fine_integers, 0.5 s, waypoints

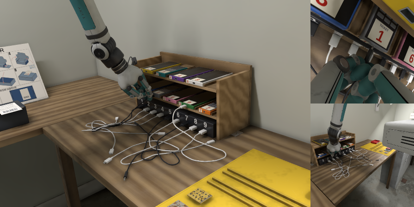R 663 190 85, 55 -11 -83, -21 -98 -2, 6, tips 0 -7 146, -20 7 92, 5 9 147, 16 1 116, 11 -9 118. Base. Camera 165 -794 459, 45 83 -34, 86 -50 -7
66265,19021,8455,29441,-3243,8961,645,0,-707,14613,-2046,668,9228,550,949,14692,1559,117,11644,1073,-877,11754,0,0,0

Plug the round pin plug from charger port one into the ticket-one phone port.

66827,19120,8485,29174,-3088,9118,498,0,-1076,14691,-2003,651,9332,378,400,14403,1487,-461,11267,1336,-534,11371,2,4,-1
